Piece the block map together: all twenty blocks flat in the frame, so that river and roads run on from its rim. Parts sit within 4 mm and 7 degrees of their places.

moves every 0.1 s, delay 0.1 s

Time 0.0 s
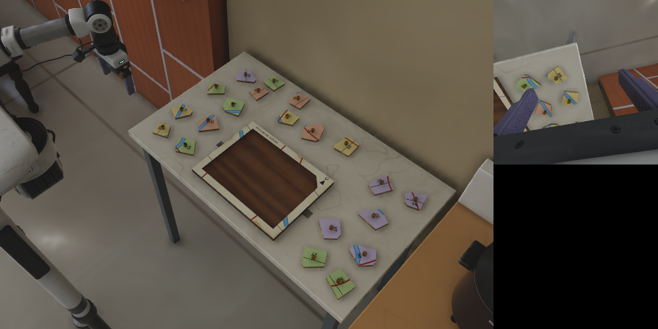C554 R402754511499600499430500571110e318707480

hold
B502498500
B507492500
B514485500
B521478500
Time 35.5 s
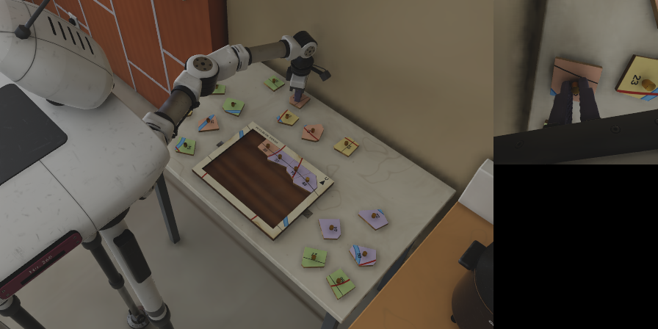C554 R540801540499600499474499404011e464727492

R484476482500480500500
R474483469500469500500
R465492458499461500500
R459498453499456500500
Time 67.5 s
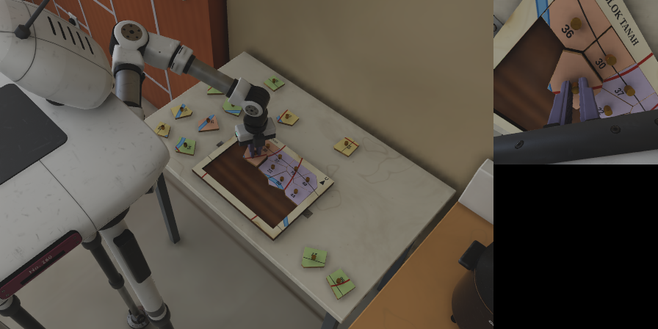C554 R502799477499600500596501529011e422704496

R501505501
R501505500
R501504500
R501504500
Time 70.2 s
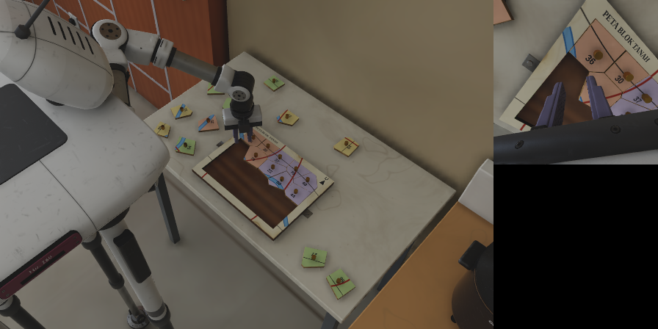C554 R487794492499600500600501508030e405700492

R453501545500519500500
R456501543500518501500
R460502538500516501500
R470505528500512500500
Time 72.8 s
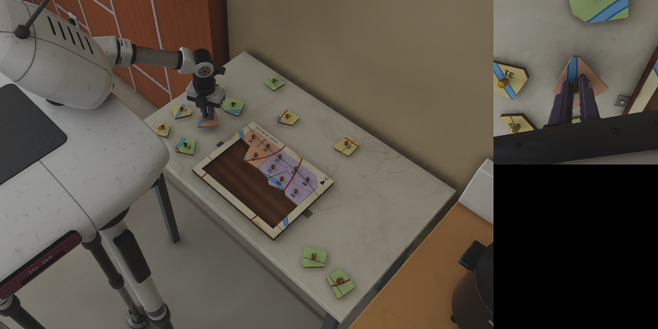C554 R466794512500600500586500448011e387703485

R515491482500542500500
R517496480500545500500
R518499480500546500500
R518500480500546500500
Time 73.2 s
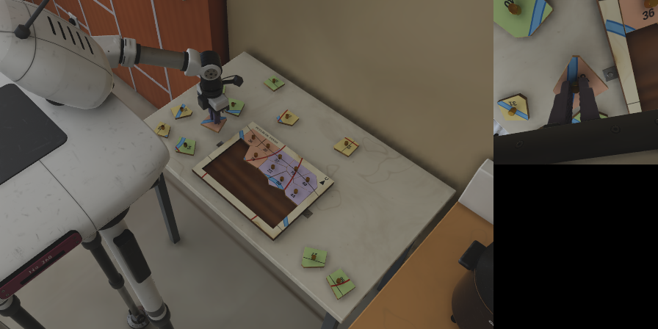C554 R472793505500600500542500409011e390703486

R517500479499545500500
R517500479499545500500
R517500479500545500500
R518500480500546500500
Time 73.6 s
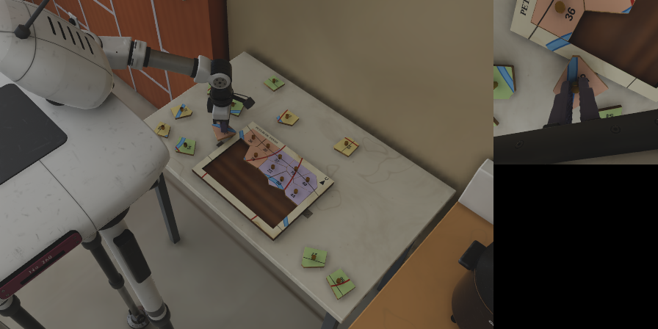C554 R480793496500600499475499403011e395705489

R518501480500546500500
R517502480500545500500
R516504481500544500500
R513508484500536500500
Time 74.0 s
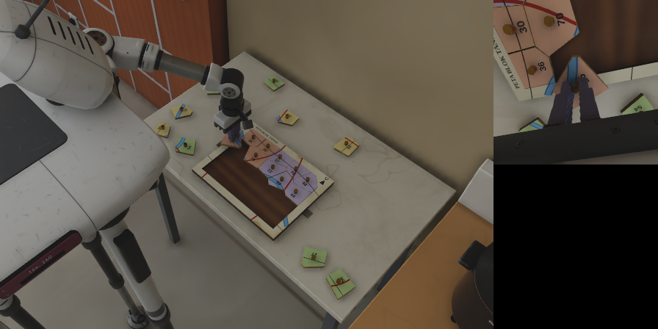C554 R487794487499600499419499442011e402706492

R509511489500526500500
R505510494500514500500
R502508498
hold
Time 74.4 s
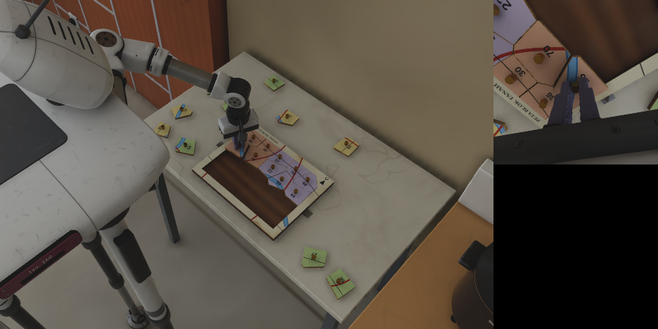C554 R490798484499600499407499463011e406709494

R500502500500500500500
hold
R500500500
hold
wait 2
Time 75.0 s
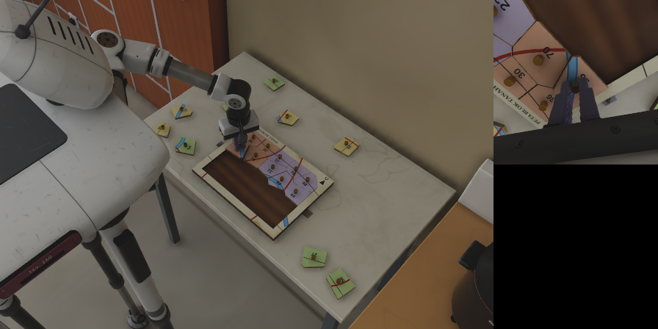C554 R490798484499600500407499463011e406709494

R499501500
R499503500
R500505500
R500505501
R501504502
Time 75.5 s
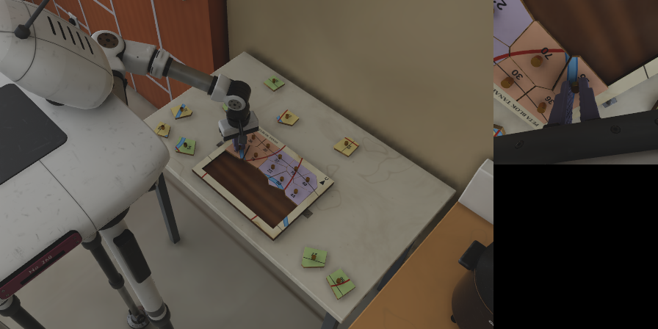C554 R490800484499600499407499463011e406710494

R501503502
R501503501
R500502500500501500519
hold
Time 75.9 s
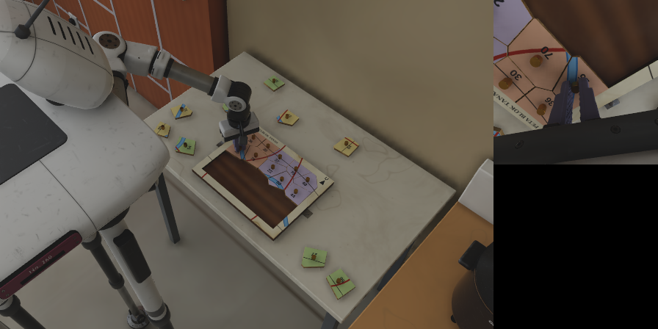C554 R490801484499600499407499464011e407711495

hold
hold
hold
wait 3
R499492501
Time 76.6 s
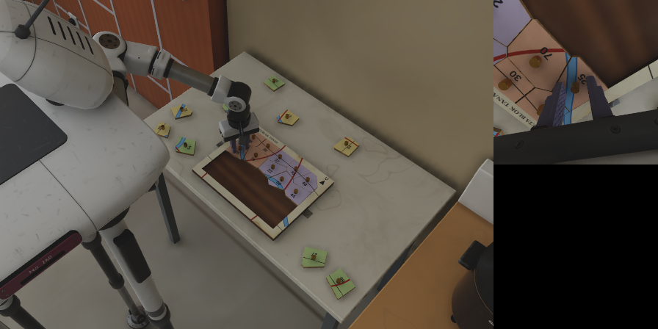C554 R490801484499600499407499464030e407711495

R497484503
R488482511500504500500
R477485520500508500500e472494489
R465490532500511500500
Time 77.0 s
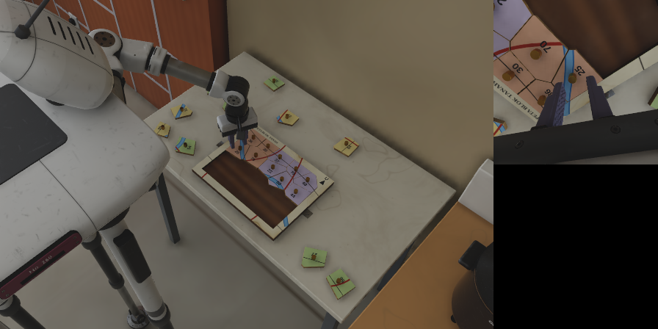C554 R486795488499600500405499468030e400707492

R457497539500514500500
R453500542500515500500
R452500542500515500500
R452500542500516500500
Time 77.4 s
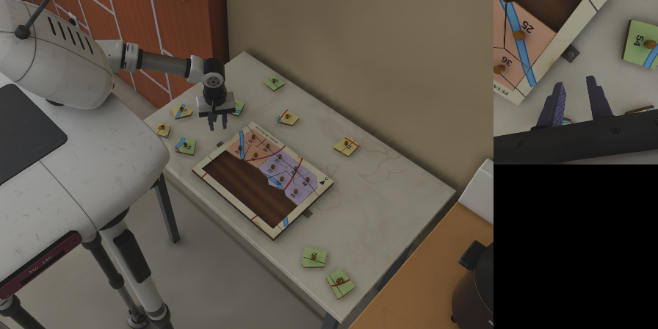C554 R468794505500600499401500488030e383706483

R453500541500516501500
R456501538500514501500
R461503534500513500500
R471506525501510500500
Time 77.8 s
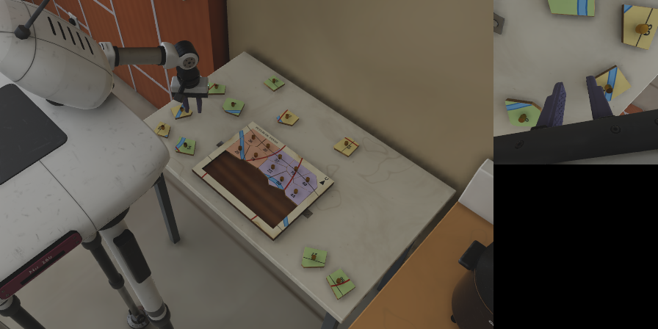C554 R448794522500600498401500510030e375708477

R482509516501506501500
R492510508500503501500
R497508503
R500505501
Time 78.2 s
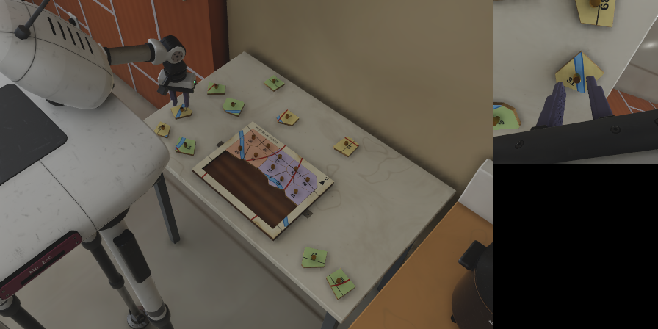C554 R441798528499600498402500519030e374711477

R500502500
hold
hold
R500506500
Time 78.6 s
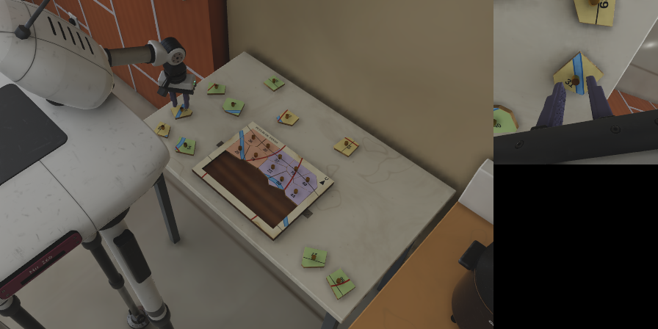C554 R441799528499600499402499519030e374711477

R500511500
R501512500
R501509500501500499470
R500505500
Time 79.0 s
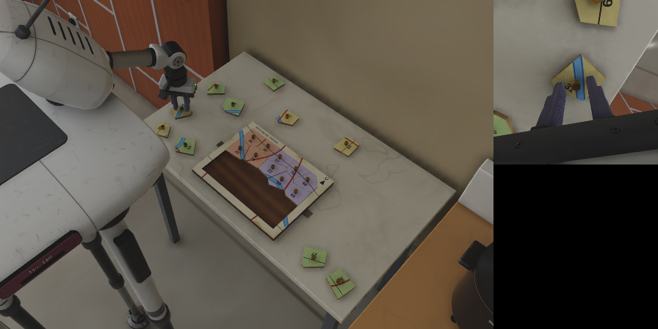C554 R441803528500600499402500519030e374714478

R499502500500500500500
hold
hold
hold
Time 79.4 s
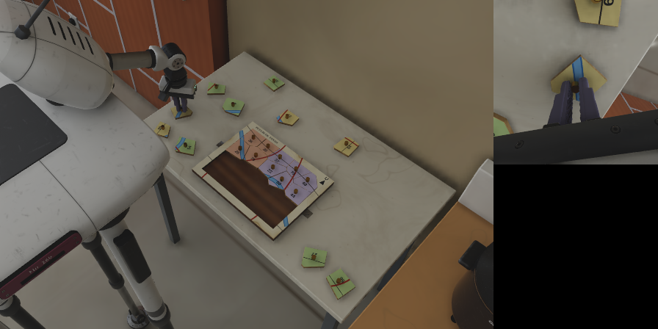C554 R441803528500600499402500519010e374714478

R500499500
R500492500
R501484498500499500500
R506478492500491500500
R514476484500482500500
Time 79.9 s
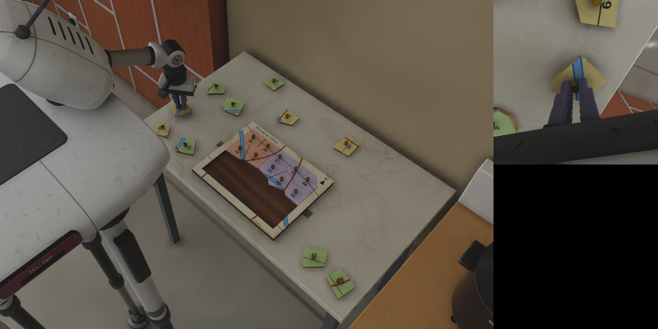C554 R442797527500600499401500513010e373710477

R524483473500470500500
R532492463500461500500
R535498459500457500500
R536500458499455499500
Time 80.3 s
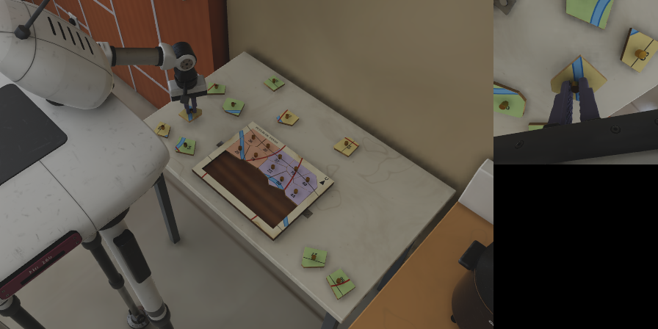C554 R456793510499600500412499453010e377704478

R536500458499455499500e517497512
R536500457500455500500
R536500457500455500500
R536500458500455499500
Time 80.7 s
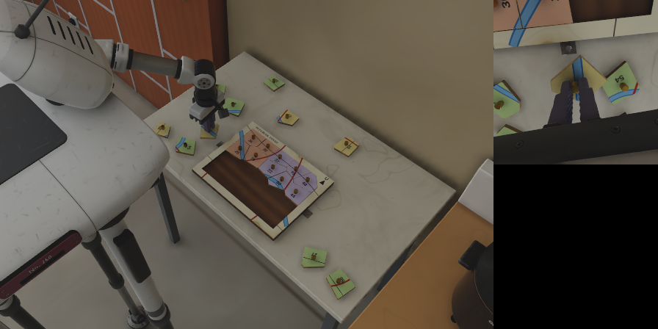C554 R472793491499600500461500408010e387702484

R536500458499455499500
R536500458499455500500
R536500458500456500500
R536500457500456500500
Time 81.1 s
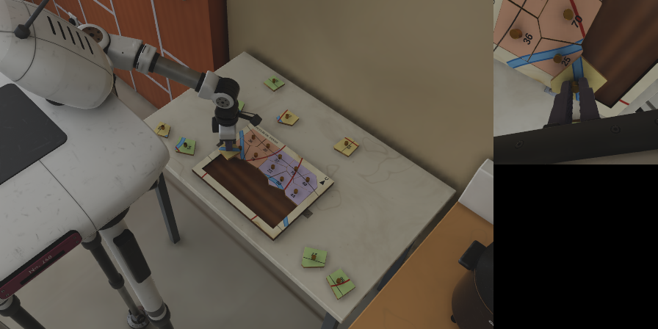C554 R487793473499600500526500403010e404701492

R536500457500455499500
R536500457500455499500
R536499458500455500500
R535499458500455500500
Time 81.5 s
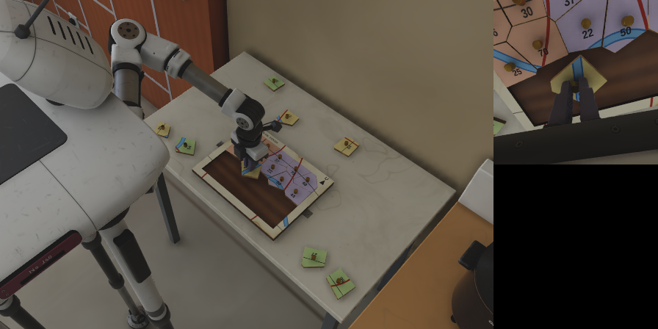C554 R503793454498600500581501441010e428703496

R535500457500455500500
R534500458500456499500
R530502465500462499500
R524505472500470500500
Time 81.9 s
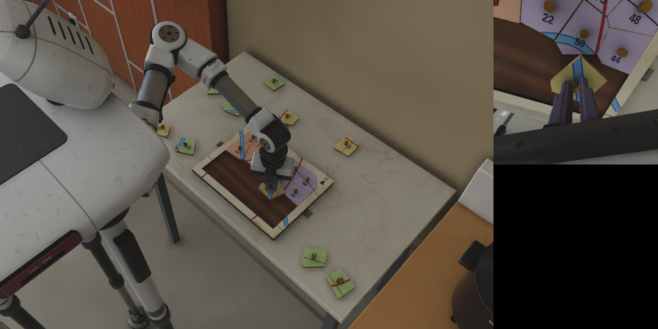C554 R517793437499600501600501497010e452705494

R516508481499479500500e526512495
R509510489499487499500
R504510495500494499500
R501508498500498500500
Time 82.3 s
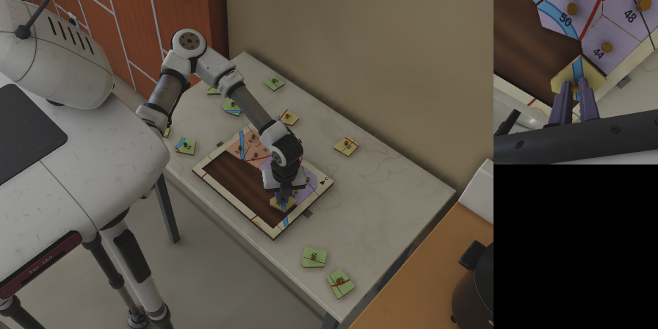C554 R520797433499600500599501514010e460709493

R500505500
hold
hold
hold
hold
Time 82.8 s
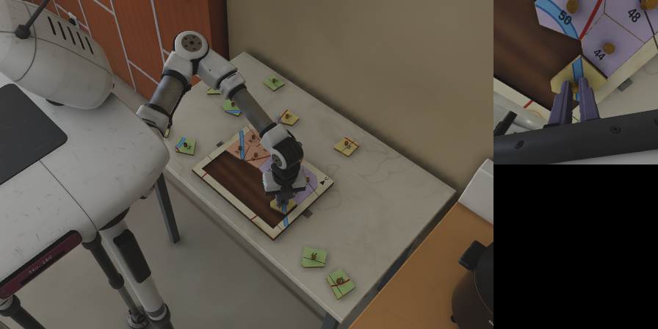C554 R520798433499600500599501514010e460710493

R500500500
R501501499501500500500
R501503499
R501505500
R500506500500500499500
R501505500
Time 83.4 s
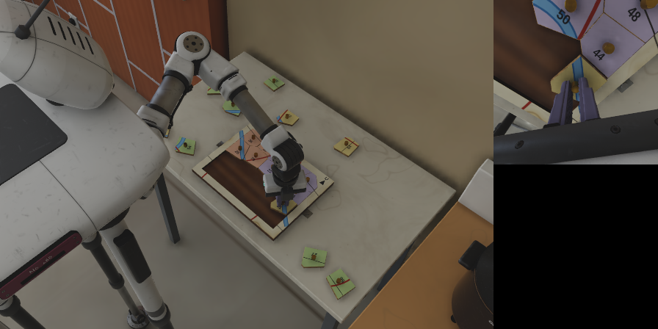C554 R521800433499600501599501514010e462711493

R502503499
R501502499
R500501500500500500520
hold
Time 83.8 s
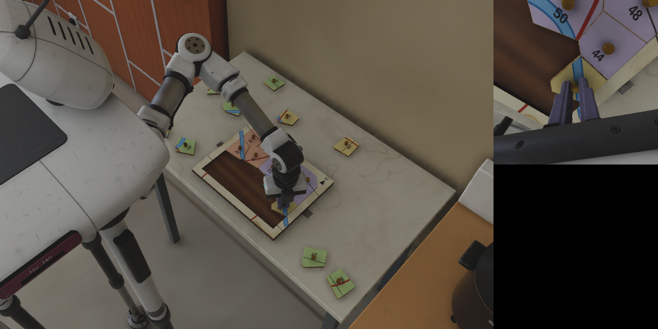C554 R521801433500600501599500514010e462711492

hold
hold
hold
hold
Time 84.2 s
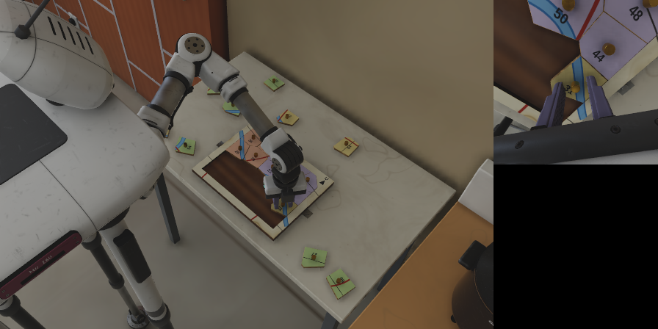C554 R521801433500600501599500514030e462711493

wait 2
R500493501
R500485504500500501500
R501482514500501501500
R502485527
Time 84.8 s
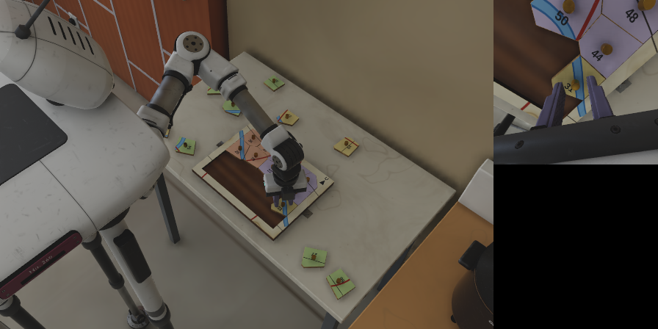C554 R521796435499600501599501514030e459708493

R503491542500502500500
R504496553500503500500
R505499559500503500500
R505500560500502500500
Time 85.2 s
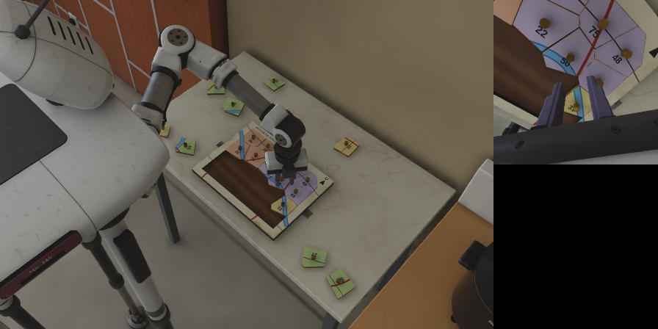C554 R523794457499600500599501510030e448707496

R505500561500502500500
R504500561500503500500
R504501560500503500500
R505501560501503500500
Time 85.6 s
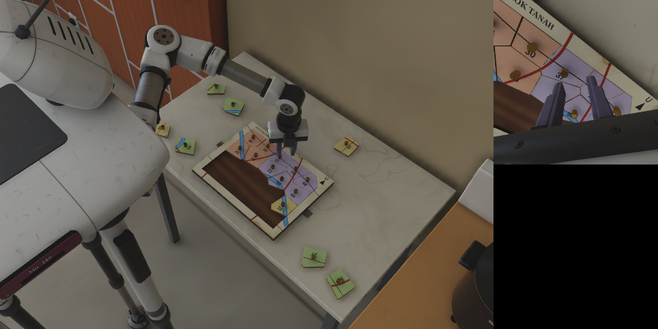C554 R525794483499600499600501506030e441709497

R505500560501503500500
R504500559
R504501554500502499500
R504503546500503499500
